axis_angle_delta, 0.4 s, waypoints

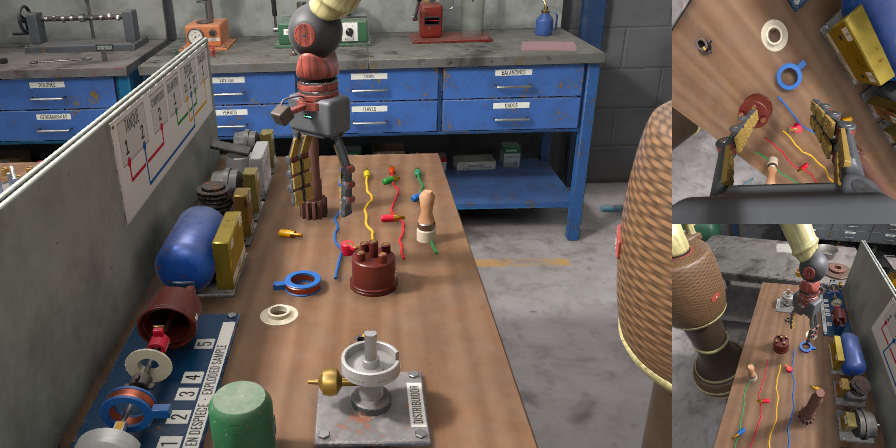R 665 -38 955, 0 -1 -100, 93 -36 0, 85. Camera 278 955 1391, 32 -85 -41, -94 -33 -3

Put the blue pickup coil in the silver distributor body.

position: 3.1 3.8 -7.7; rotation: 0.01 -0.03 -1.00 21.9
